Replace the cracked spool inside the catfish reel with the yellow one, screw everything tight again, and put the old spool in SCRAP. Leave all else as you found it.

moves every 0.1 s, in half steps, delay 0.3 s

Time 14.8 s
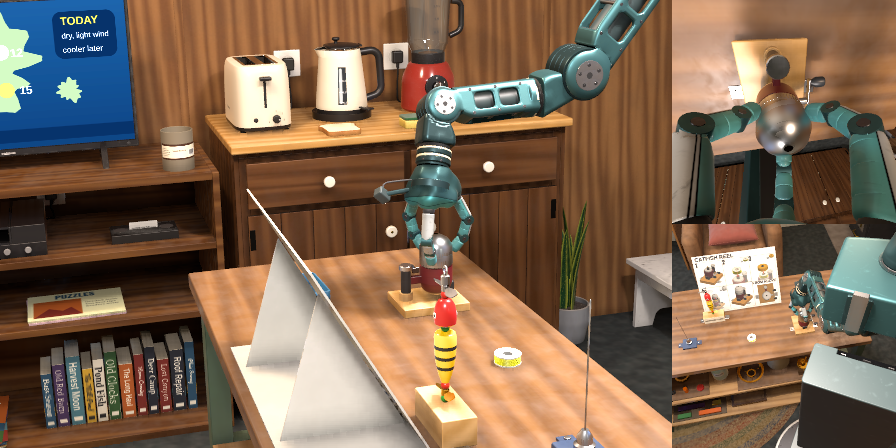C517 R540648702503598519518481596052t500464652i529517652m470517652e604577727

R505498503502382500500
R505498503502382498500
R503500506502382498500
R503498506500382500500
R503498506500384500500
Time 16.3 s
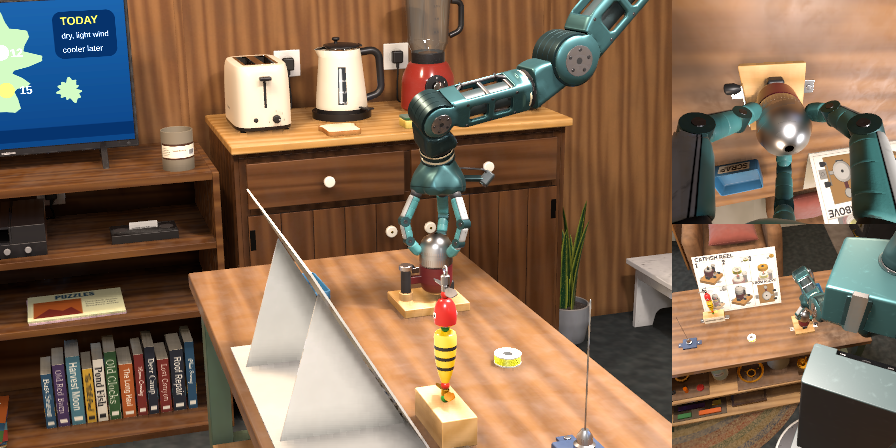C517 R540648703497598481483481403052t500465652i529517652m470517652e597569720

R498500500498382502500
R498500498498382502500
R498500498498382500500
R500500498498386500500
R500500498498406502500
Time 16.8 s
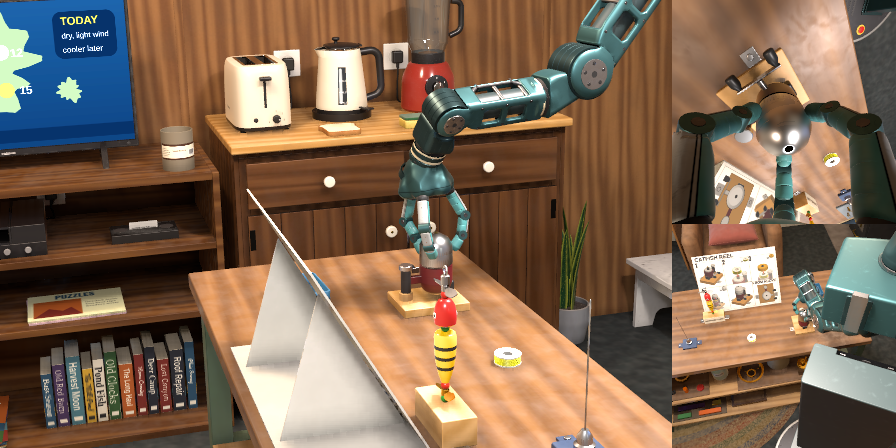C517 R540648703515598488575481437052t500465652i529517652m470517652e604575722

R500500500498432502500
R500500500496462501500
hold
R500500500498498500500
hold
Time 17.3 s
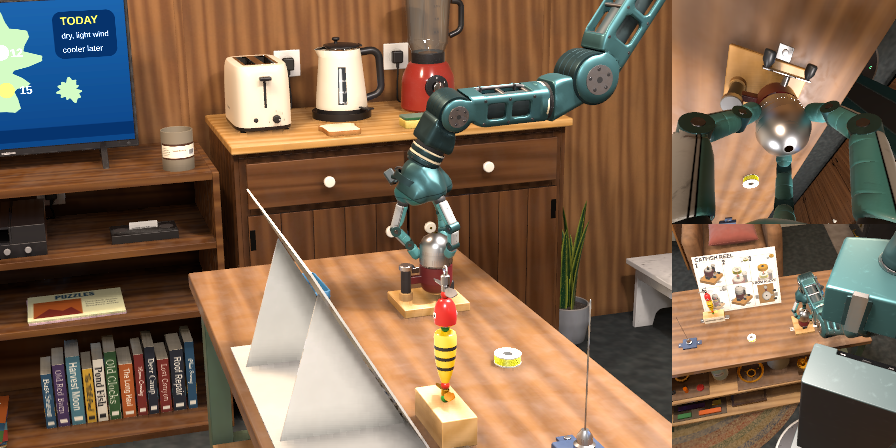C517 R540647703519598503598481511052t500465652i529517652m470517652e607578725

hold
Rt500508498i490494497m510494497
Rt500503499i497498499m503498499
R500500500498502500500t500499500i501500500m499500500
Rt500499500i501501500
R500500500498506500500t500498500i502501500m499501500
R500500500500512500500t500498500i502501500m498501500
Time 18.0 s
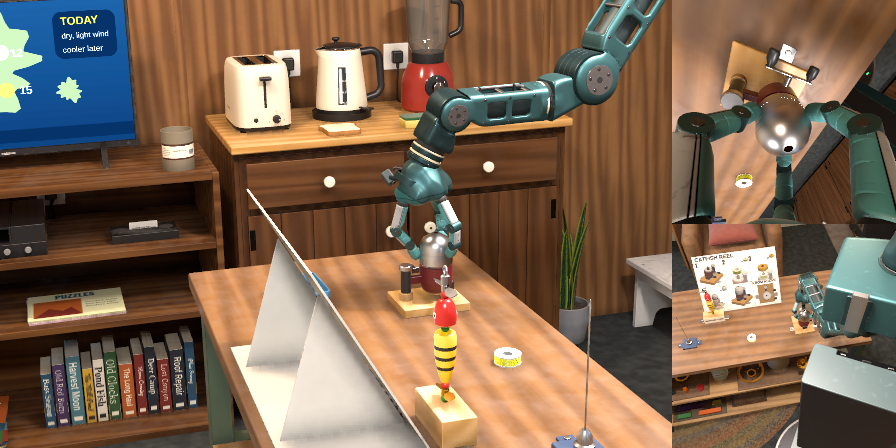C517 R540647703519598503597481514054t500464652i529517652m469518652e607578725

R498500500500534500500t500495500i506504500m495503500
R498498500500558500500t500494500i506504500m495503500
R500498500500586500500t500496500
R502500500500606502500t500499500
R502500500500614502500
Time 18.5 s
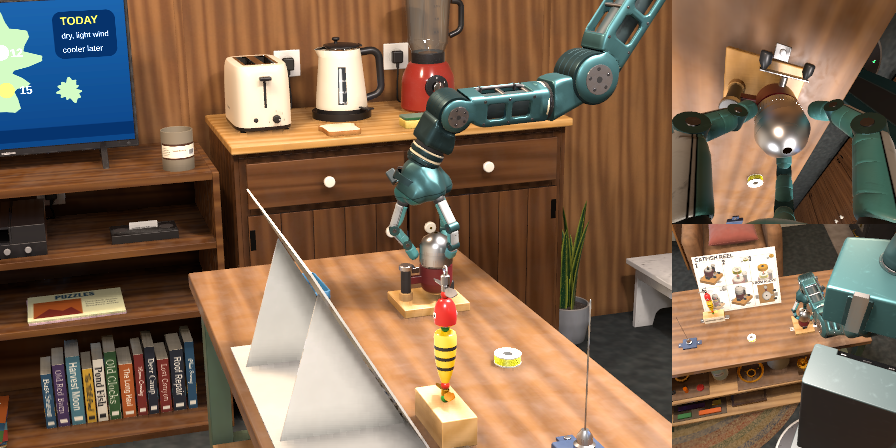C517 R540648703520598500598480497063t500459652i534519653m465520652e607578725

R500498500500616502500
R500498500500616500500
R502500502500618500500
R502500502500618500500
R502500500500618500500
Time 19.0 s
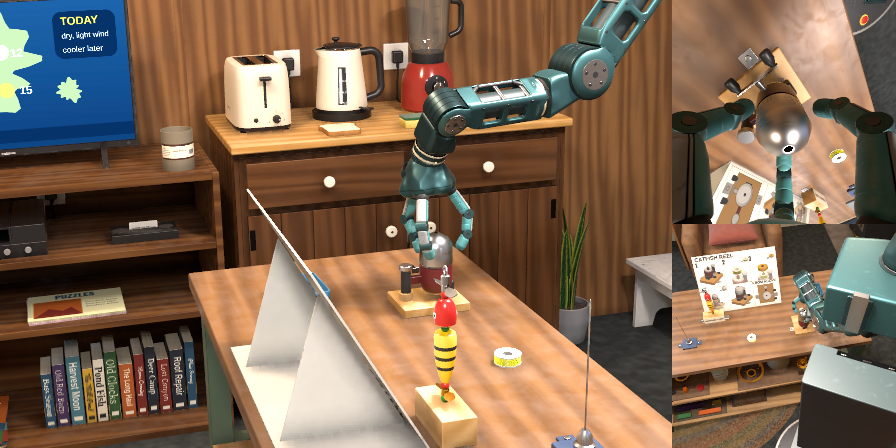C517 R540647703510598484555481418069t500457652i537521653m463522652e604576722

R502500500500616498500
R502498500500616498500
R500498500500616500500
R500500500500616500500
R502500500500616498500
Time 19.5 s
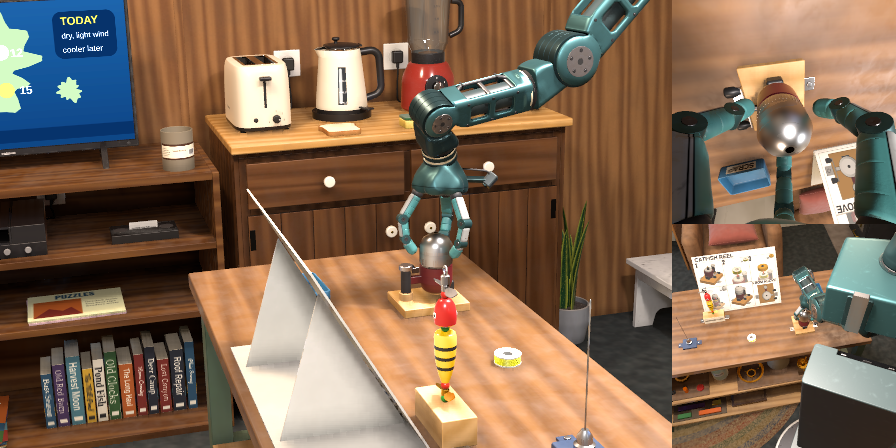C517 R540648703491598483456481412069t500457652i537521653m463522652e597569720

R502498498500618498500
R500498498500618500500
R500500498500616500500
R500500498500616500500
R498500498500616500500
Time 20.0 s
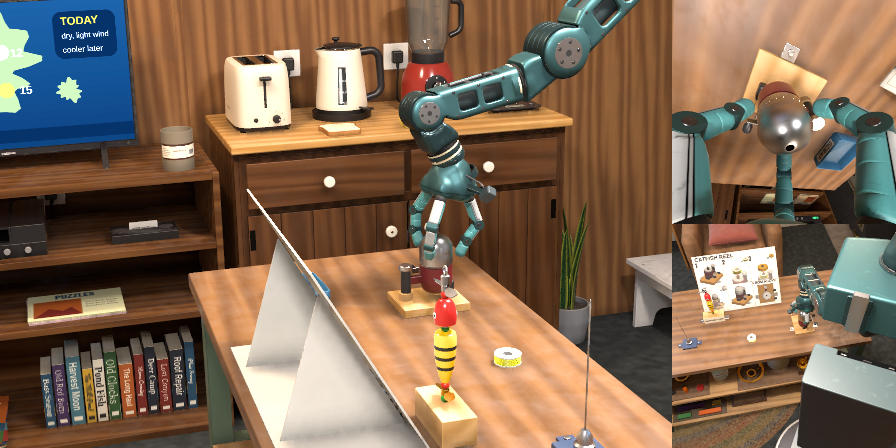C517 R540647703481598499402481494069t500457652i537521653m463522652e593566721

R498500500496616499500
R498500502493616497500
R498500502490618497500
R498500502488618498500
R500502502486616500500
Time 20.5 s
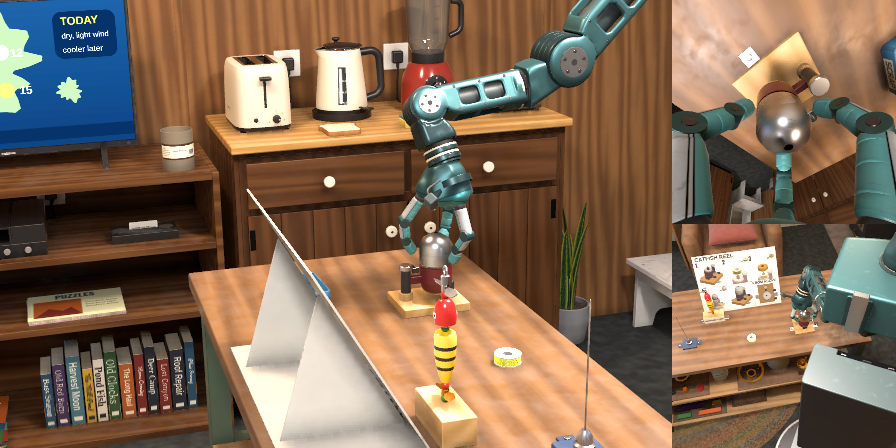C517 R540647702488598515437481575069t500457652i537521653m463522652e597570725

R500502502486616504500
R503500504489616506500
R502500502489612508500
R502500500493592509500
R502500498495566507500
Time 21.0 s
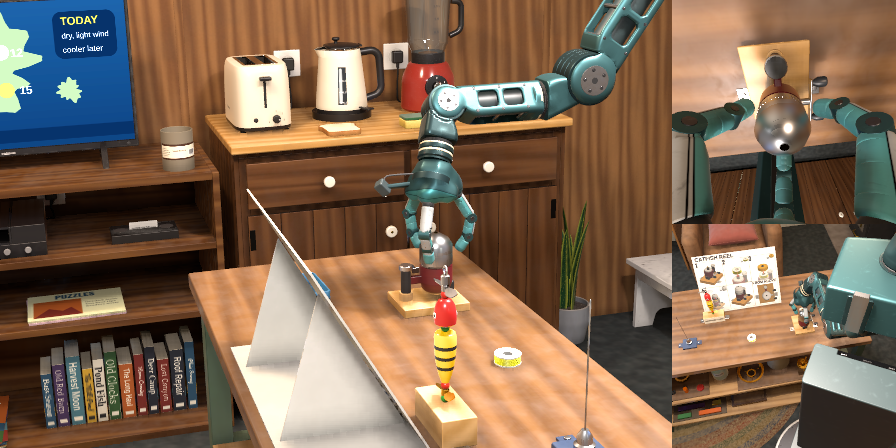C517 R540647703503600506544493590069t500457652i537521653m463522652e608579730

R500500498499536504500
hold
hold
R500500502500500500500
Rt500503500i497499500m502499500
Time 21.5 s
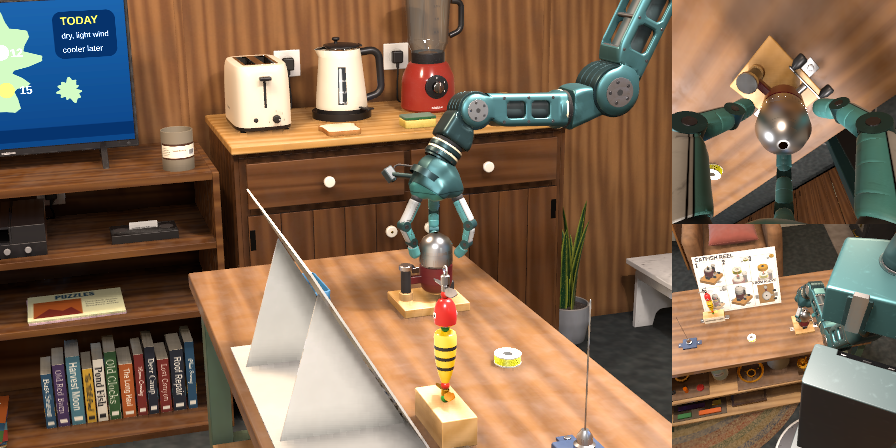C517 R540647703500600500588500548069t500457652i537521653m463522652e618585730

Rt500505500i496497500m504498500
R500500500500498500500
R500502500t500505500i495497500m504498500
Rt500505500i495497500m504498500
Rt500505500i495497500m504498500
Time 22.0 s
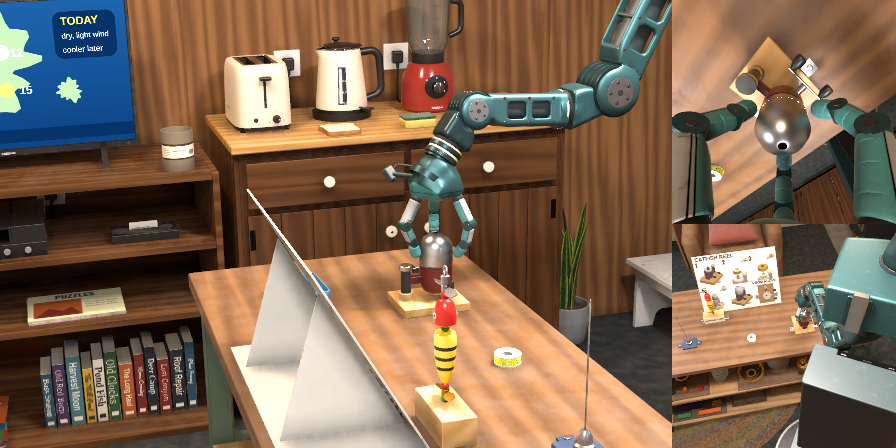C517 R540647703500600500588500548063t500460652i534520653m465520652e618585730

Rt500499500i495497500m504498500
Rt500502499i497498499
Rt500507498i492495497m508495498
Rt500512497i487492495m513493496
R500500500500496500500t500512497i486492495m514492495
R500498500500472500500
R500498500500446500500
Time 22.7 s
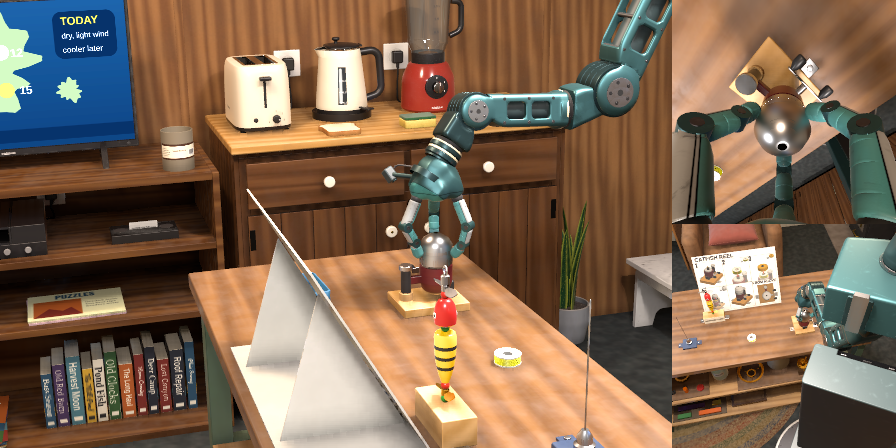C517 R540648703500600500587500549054t500464652i529517653m469518653e618585730

R500498500500430498500
R502498500500424498500
R502498500500422500500
R502498500500422500500
R502496500500430500500
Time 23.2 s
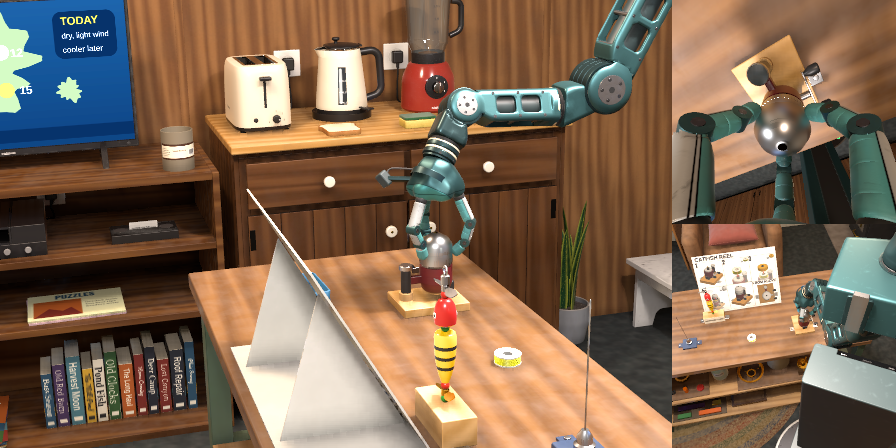C517 R540648703500600500563499578052t500465652i529517652m470518652e615584732

R502494502498442498500
R502494502500466498500
hold
R500498500500498500500
R500498500
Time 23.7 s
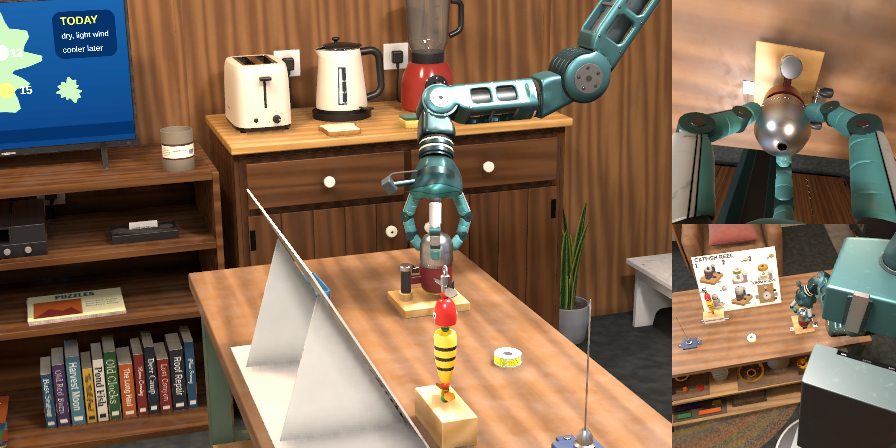C517 R540647703500600500508500600052t500465652i529517652m470518652e606579732

hold
hold
R500480500
R500458500
R504444497i487491495m512491496
R509444491i487491495m512491496
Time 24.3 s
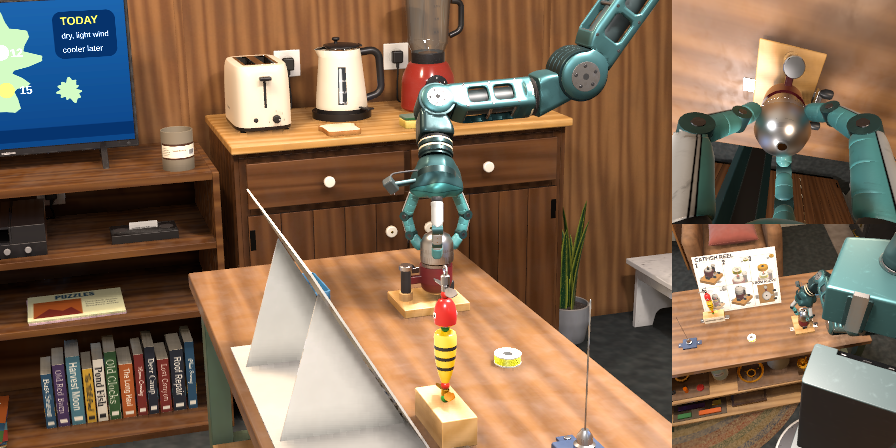C517 R540646703500600500505500600052t500465652i529517652m470518652e605578732

R524464472500494500500i488491495m512491496
R544494453500488500500i488491495m512491495
R562534437502484500500i488491495m512491495
R570562425500482500500i488491495m512491495
R570584425500480498500i488491496m512491496
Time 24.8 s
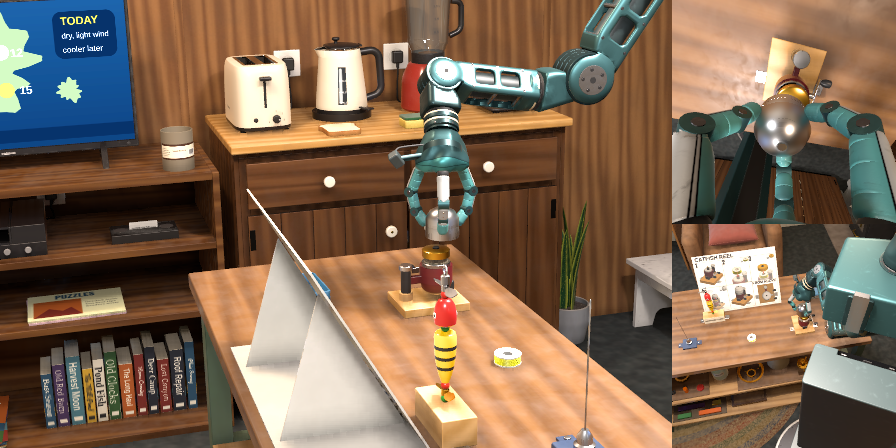C517 R542635700500600500504500600052t500465652i529517652m470518652e607579731

R563592434500480498500i488491496m512491496
R544596453500486500500i488491496m512491496
R525594474i488491495m512491496
R509574491498498500500i488491495m512491496
R502546498i488491495m512491496
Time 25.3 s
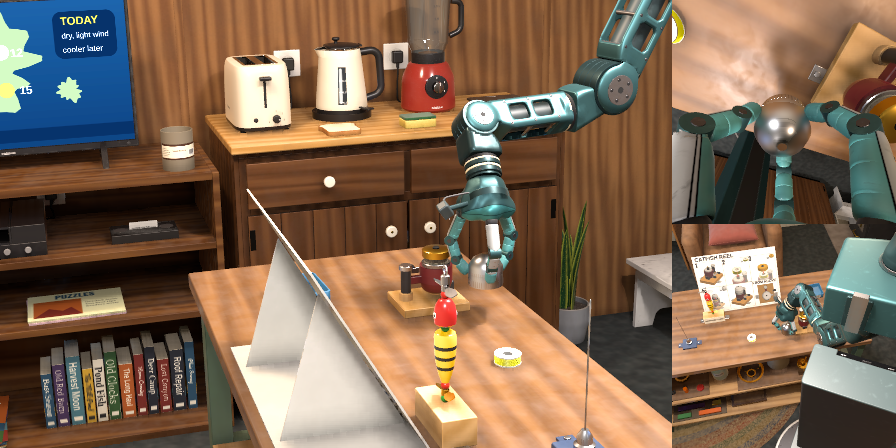C517 R560653681501600501486499599052t500465652i529517652m470518652e616583725

R500522500i488491496m512491496
Ri488491496m512491496
Ri488491496m512490496
Ri488491495m512490495
Rt500509498i491493497m509493497
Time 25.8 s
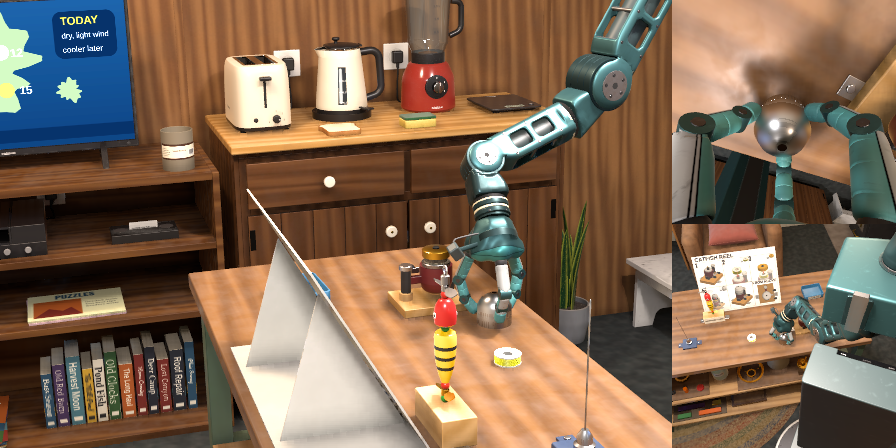C517 R562667679501600500485500599052t500465652i529516652m469518652e612581722

Rt500503499i497498499m503497499
Rt500499500i501500500m499500500
Rt500499500i501501500
R500500500500498500500t500498500i501501500m499501500
R500498500t500498500i502501500m498501500
R500492500t500494500i506504500m495503500
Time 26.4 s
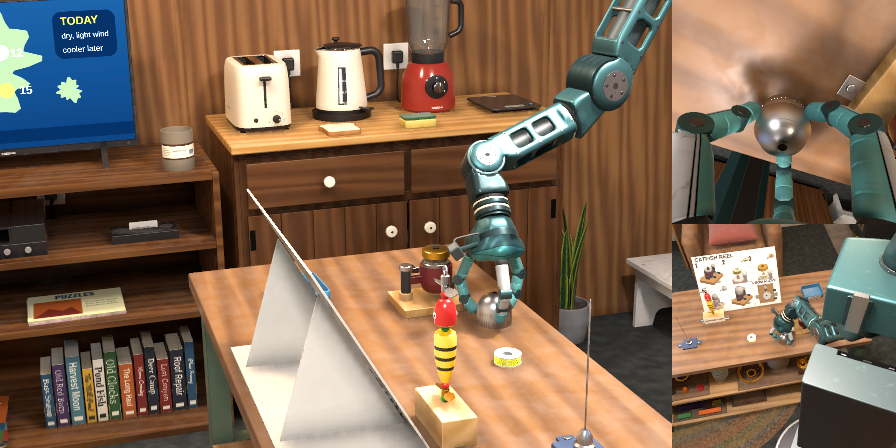C517 R562667679500600500485500599055t500463652i530517652m468518652e613581722

R500470500500502500500t500496500
R498444500500506502500m497502500
R496412503502514502500
R491392509504522499500
R479400523508540499500
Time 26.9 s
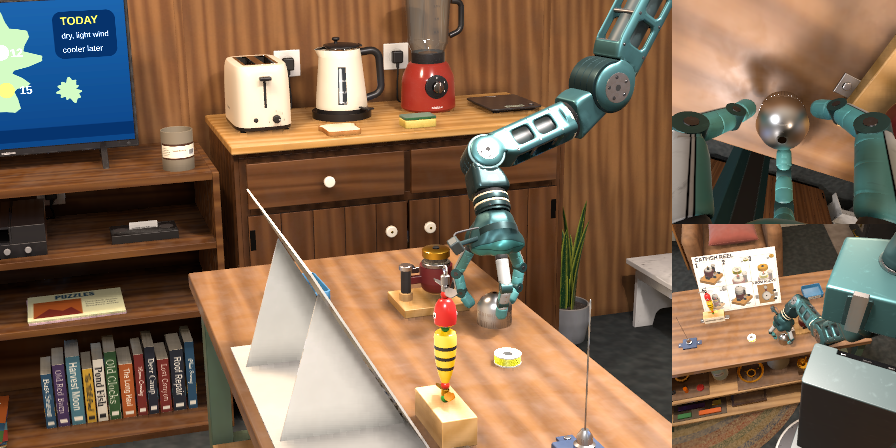C517 R562663679500600500485500599067t500458652i536521653m464521652e614582723

R463424538510558499500
R452454547512568496500
R447474550510570497500
R447490552510570497500
R447498554509570495500
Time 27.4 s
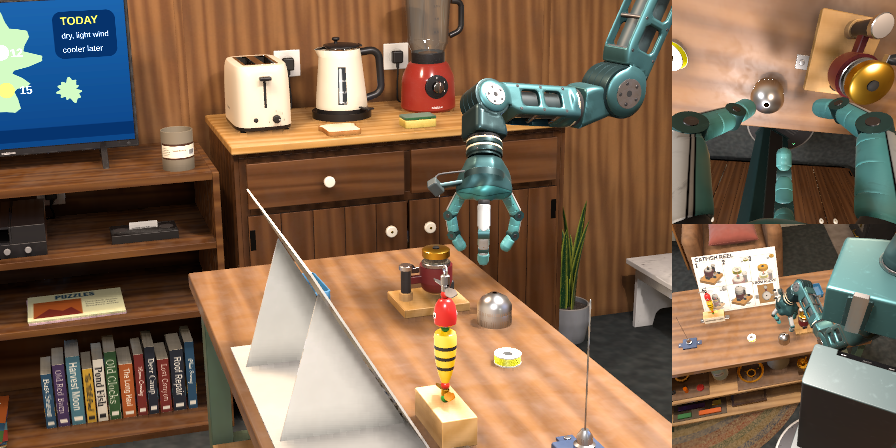C517 R558642684500600505512495599068t500458652i537521653m463521652e620585726

R449504554509568495500
R454512549509564495500
R467524535507550495500
R479536519505536495500
R491540509504522497500
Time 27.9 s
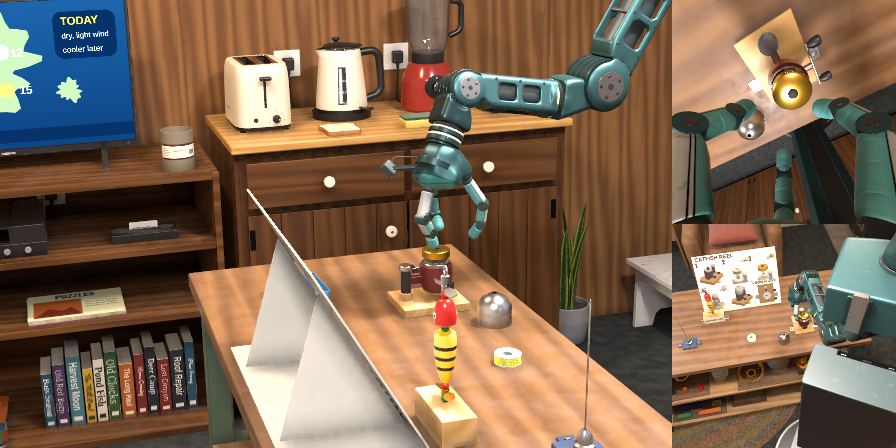C517 R544639698510599510567486573068t500458652i537521653m463521652e613582727

R498536502502514500500
R502522500
hold
R500500500
hold
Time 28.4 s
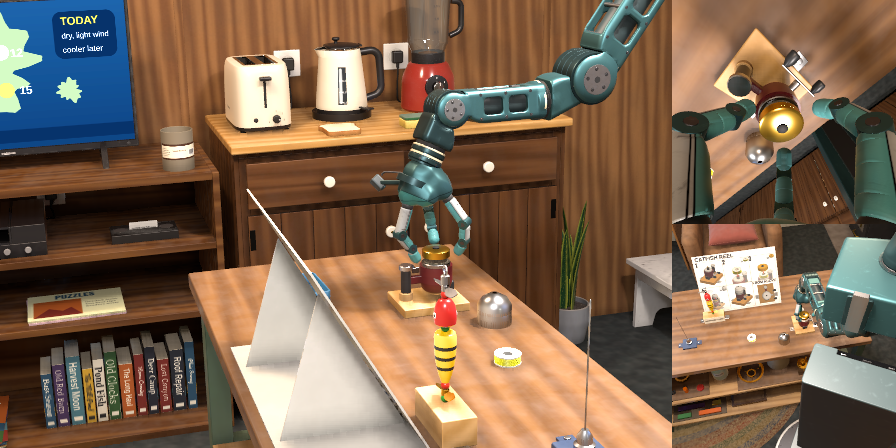C517 R540648703517598509586480547068t500458652i537521653m463521652e607578726

Rt500503500i497499500m502499500
Rt500505500i496497500m504498500
R500500498t500505500
Rt500505500i495497500m504498500
Rt500505500i495497500m504498500
Rt500505500m504498500
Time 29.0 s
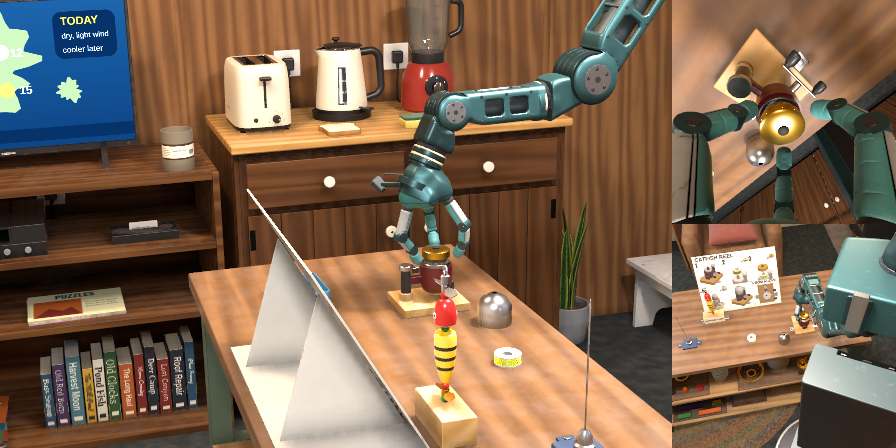C517 R540648703517598509586481548062t500462652i534520653m465520652e607578726

Rt500505500i496497500m504498500
Rt500505500i496497500m504498500
Rt500499500i496497500m504498500
Rt500499500i495497500m504498500
Ri500500499m504498501
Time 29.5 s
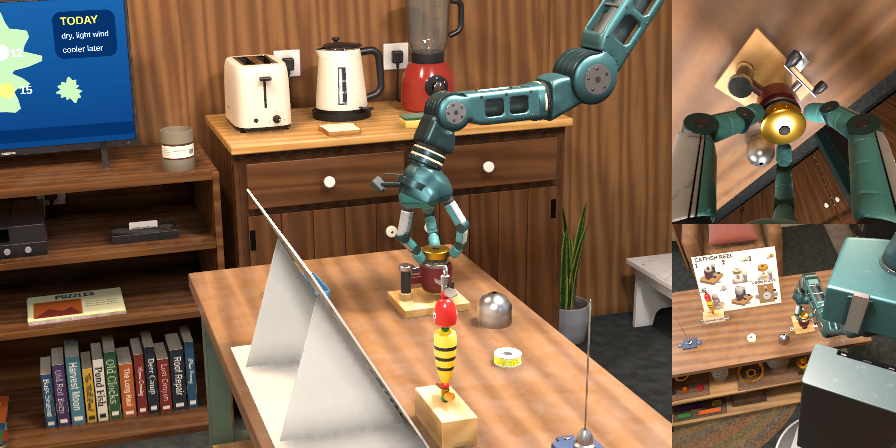C517 R539648702517598509586481548048t500468653i528516653m471517652e607578726

Rt500507498i493496497m506497498
R500502500500496500500t500513496i486492494m513492495
R500502500500472500500t500518494i479488491m519489491
R500500500500444500500
R502500500500414500500
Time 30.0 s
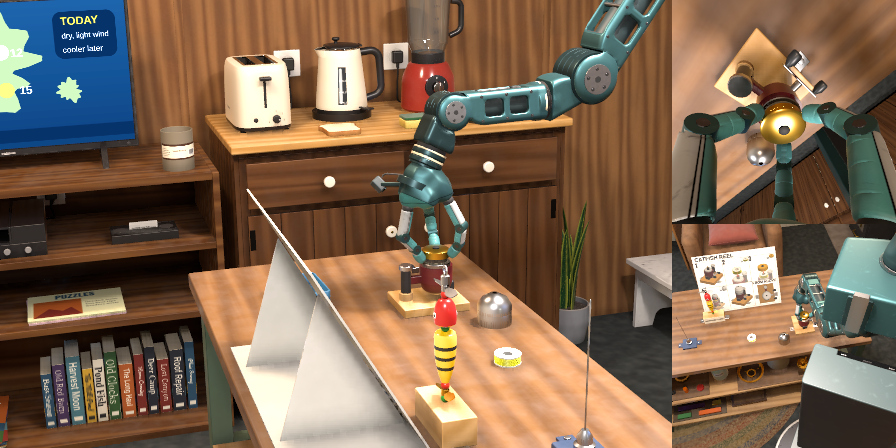C517 R540648702517598509586481548044t500469652i526515652m474515653e607578726

R504500499500394500500i481489491
R504500499500384498500m518490491
R504500499500382498500
R504500501500382498500
R504500501500382500500
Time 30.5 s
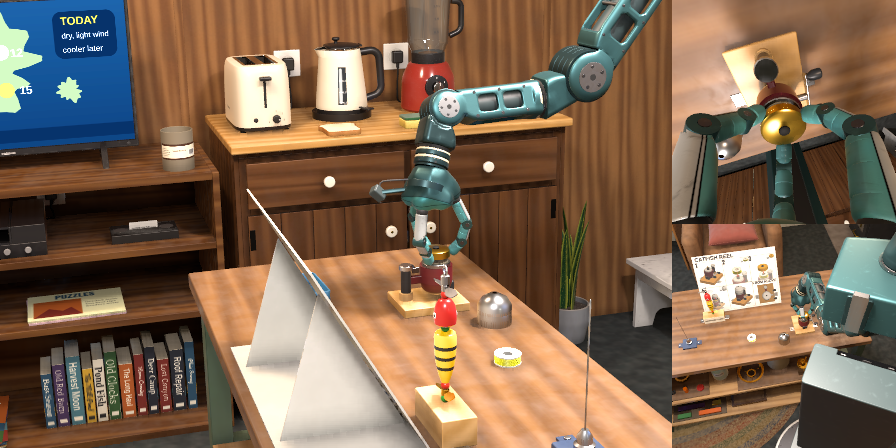C517 R540649702507598518539481590042t500470652i525514652m475515652e605577727

R505500503500382500500
R503500504500382498500
R503500504502382498500
R503500504502382500500
R503500504502382500500
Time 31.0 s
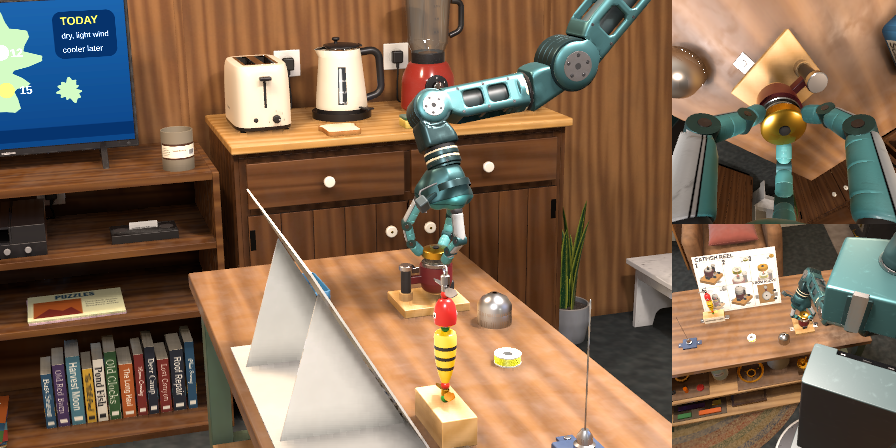C517 R540649702487598515441481578042t500470652i525514652m475515652e599572726

R501500504502382500500
R501500504502382500500
R499500504500384500500
R499500504500384500500m518491492
R499500504500382502500m518491492
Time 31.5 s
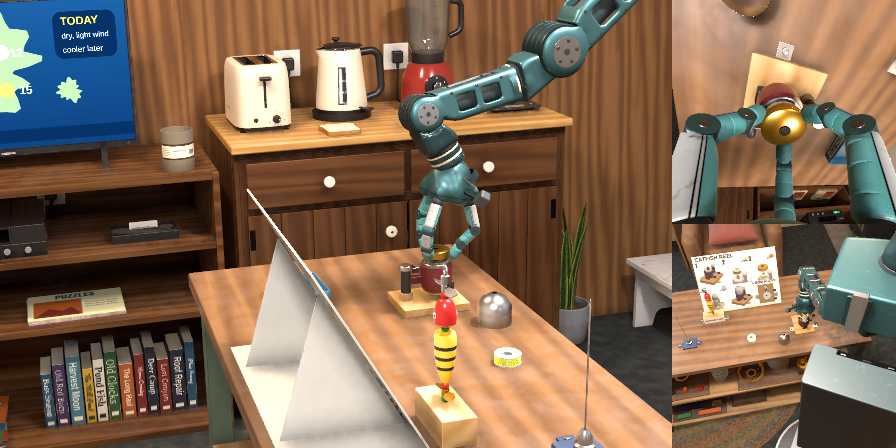C517 R540649702481598497403481487042t500470652i525514652m475515652e593566722

R498500502502382502500i481490491m519491492
R496500503502382502500m519491492
R496500503500382502500i480489491m519491492
R496500503500382502500i480489491m519491492
R496500501500382502500i480489491m519491491
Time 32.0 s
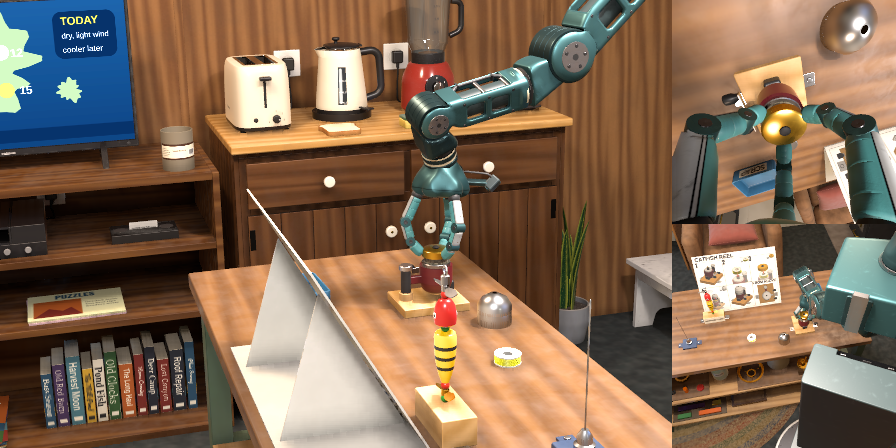C517 R540648703493598482463481409042t500470652i525514652m474515652e595567719

R496500501500382500500i480490491m519491491
R498500498498382500500i480490491m519491491
R498500498498382500500i480490491m520491491
R500500498498382500500i480490491m520492492
R500500498496386501500i480490491m520492491
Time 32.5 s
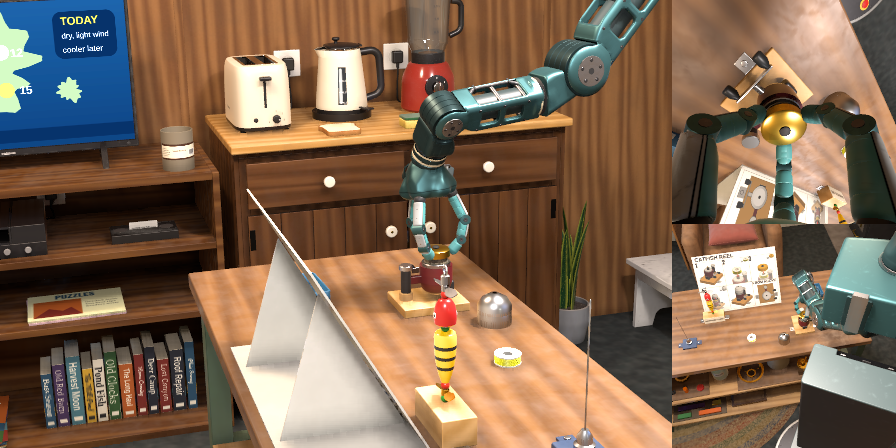C517 R540648703513598486560481423042t500471652i525514652m474515652e602574721

R500500498496408501500i480490491m520492491
R500500500496434501500i480490491m520492491
R500500500498464500500i480490491m520492491
R500500500498486500500i480491491m520492491
Ri480491491m520492491
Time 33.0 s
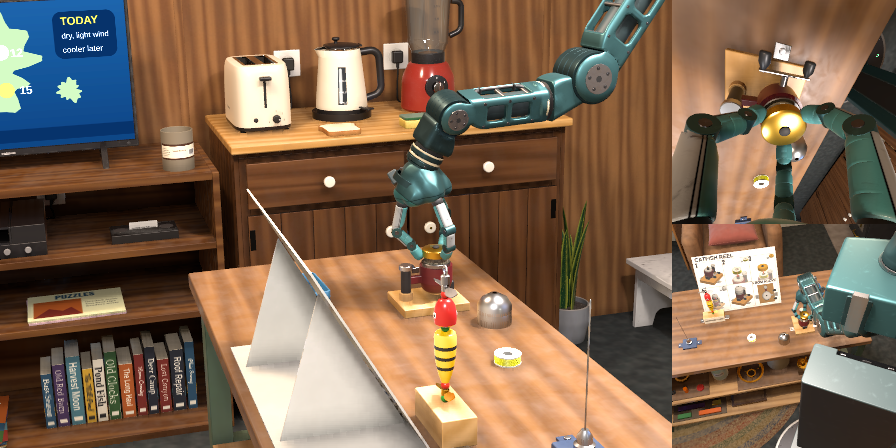C517 R539648703519598502598481503042t500470652i525514652m474515652e607578724

Ri480491491m520492491
Rt500511496i485493494m515494494
Rt500504499i495498499m505498499
Rt500499500i501500500m499500500
Rt500499500i501501500
R500500500498504498500t500498500i502501500m499501500
R500500500498506498500t500498500i502501500m499501500
R500500500500512500500t500495500i506503500m496503500
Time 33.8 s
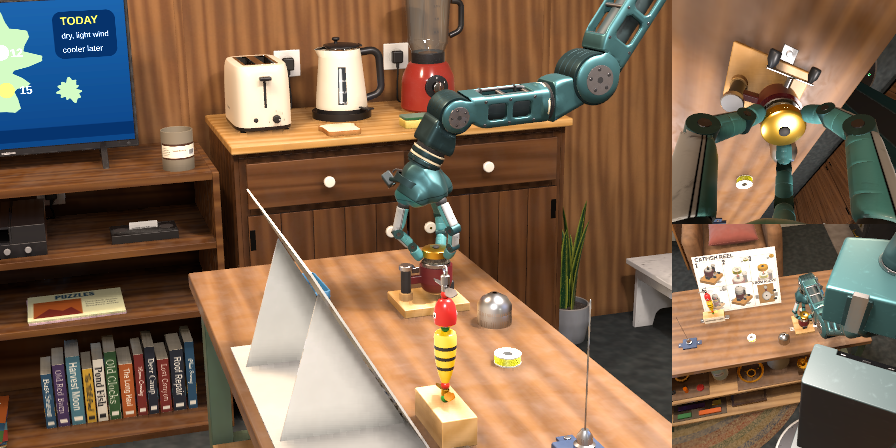C517 R539648703518598503597481514044t500469652i525515653m473516652e608578725

R500500500500532500500t500495500i506503500m494504500
R502500500500558500500t500496500
R502500500500586500500m498501500
R502500500500606500500
R500500500500614500500
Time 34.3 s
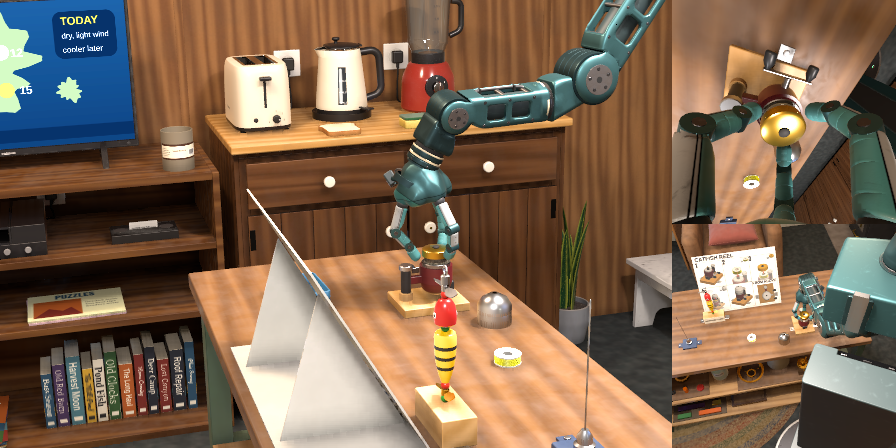C517 R539648703519598501598481503055t500464653i531518653m468518652e607578725

R500500502500616500500
R500498502500618500500
R502498502502618500500
R502500500502616500500
R502500498500616500500
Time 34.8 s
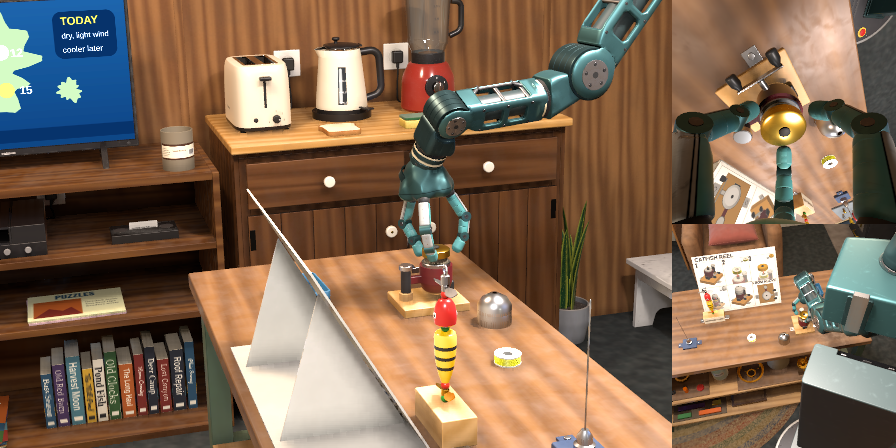C517 R540649703512598485563480425060t500462653i533519653m466520652e604575722

R502500500500616500500
R502498500500616498500
R502498500500616498500
R500498500500618500500
R500500500500618500500
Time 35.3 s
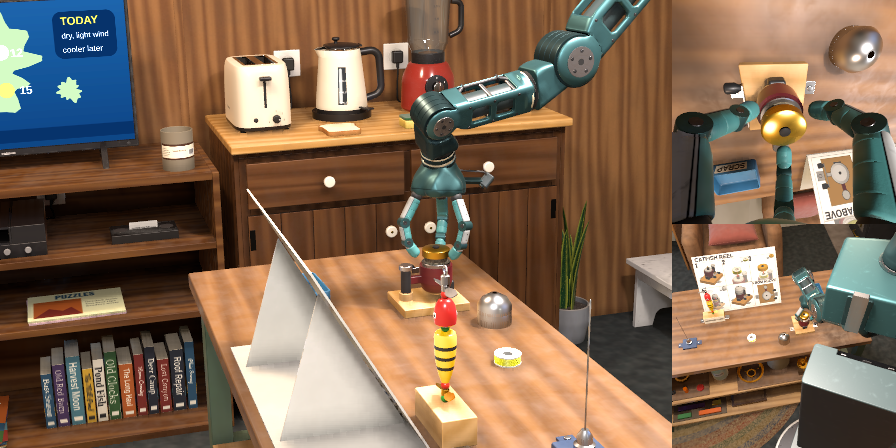C517 R540649703493598482466481408060t500462653i533519653m466519652e597569719

R500500498500616500500
R502500498500616500500
R500500498500616500500
R500500500498618500500
R498500498498618500500
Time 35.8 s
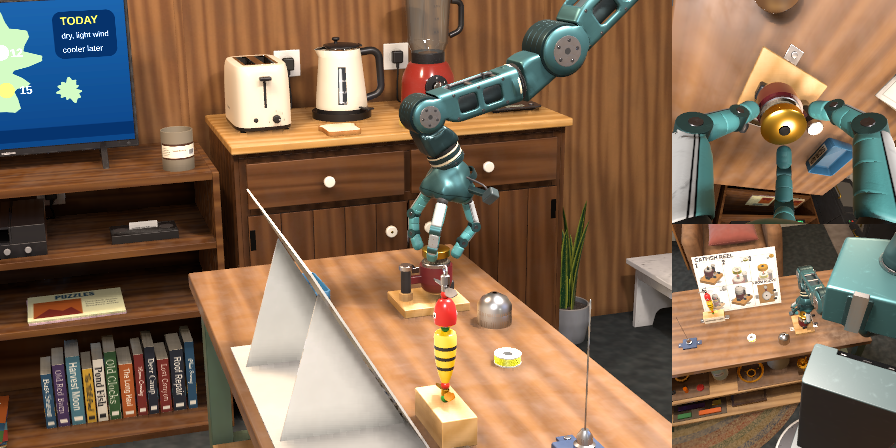C517 R540648702481598497403480483060t500462653i533519653m466519652e592565721

R498500500498616500500
R498500500500616500500
R500500500500616500500
R498500498500616500500
R498500500498616502500
